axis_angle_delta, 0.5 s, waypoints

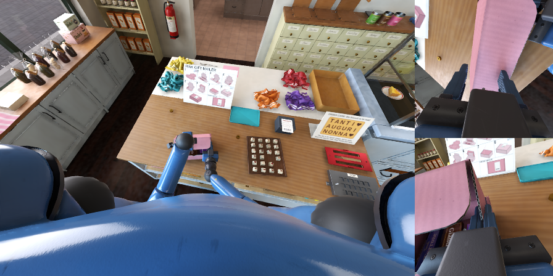R 500 17 109, 97 9 -21, 7 -100 -6, 6. L 463 134 208, 47 7 -88, -87 -12 -47, 60. Base. Camera 95 5 925, 48 3 -88, 7 -100 0

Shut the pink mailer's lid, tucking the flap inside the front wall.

right position: 0.0 0.0 0.0; rotation: -0.25 -0.96 -0.15 0.2; gripper: 0.0
left position: 3.3 0.5 -3.1; rotation: -0.17 0.99 0.00 2.9
base: 0.0 0.0 0.0
